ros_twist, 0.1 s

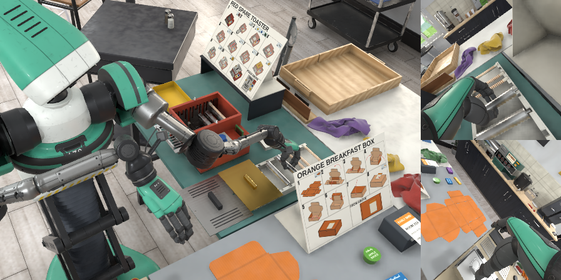R 482 87 431, 0 0 -100, 94 34 0, 96, tips 15 -12 123, 21 106 124, 4 106 125, -13 107 122, -28 104 102. L 270 755 61, 12 0 -99, -6 -100 0, 18, tips 15 -31 124, 23 -64 125, 6 -64 125, -10 -43 56, -22 -42 51. Base. Camera 1061 -251 1320, -58 45 -68, 58 81 4

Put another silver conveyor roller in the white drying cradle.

right_twist: {linear: {x: 0.000, y: 0.000, z: 0.000}, angular: {x: 0.00, y: 0.00, z: 0.00}}
right_gripper: {position: 0.096}
right_thumb: {thumb_x: 0.000, thumb_y: 0.000, thumb_z: 0.000}
right_index: {index_x: 0.000, index_y: 0.000, index_z: 0.000}
right_middle: {middle_x: 0.000, middle_y: 0.000, middle_z: 0.000}
right_ring: {ring_x: 0.000, ring_y: 0.000, ring_z: 0.000}
right_little: {little_x: 0.000, little_y: 0.000, little_z: 0.000}
left_twist: {linear: {x: -0.003, y: -0.004, z: -0.042}, angular: {x: -0.02, y: -0.02, z: 0.00}}
left_gripper: {position: 0.003}
left_thumb: {thumb_x: 0.000, thumb_y: 0.000, thumb_z: 0.000}
left_index: {index_x: 0.000, index_y: 0.000, index_z: 0.000}
left_middle: {middle_x: 0.000, middle_y: 0.000, middle_z: 0.000}
left_ring: {ring_x: 0.000, ring_y: 0.000, ring_z: 0.000}
left_little: {little_x: 0.000, little_y: 0.000, little_z: 0.000}
cmd_vel: {linear: {x: 0.000, y: 0.000}, angular: {z: 0.00}}
